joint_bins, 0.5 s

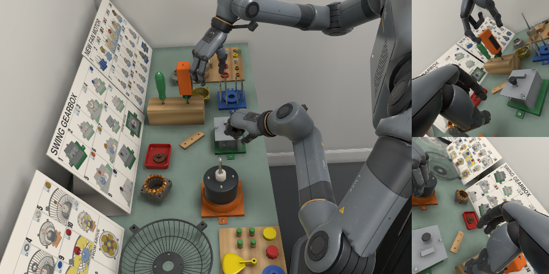R joints 23 43 -20 115 61 -77 -10, 554 -152 228, 0 1 -100, 60 80 1, 62, tips 17 7 124, 27 86 125, 6 86 125, -13 40 66. L joints 21 49 -72 129 -19 -62 75, 435 13 152, 29 -12 -95, -88 35 -31, 9, tips 17 -29 123, 25 -64 125, 6 -44 75, -13 -40 67. Torso joints 772. Base. Camera 275 794 933, 22 -68 -70, -96 -26 -6

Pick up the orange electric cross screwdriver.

170 129 130 79 186 101 48 165 128 128 128 128 128 128 128 128 128 128 128 128 128 128 128 128 128 128 128 23 128 128 128 128 128 128 128 128 128 128 128 128 128 128 128 128
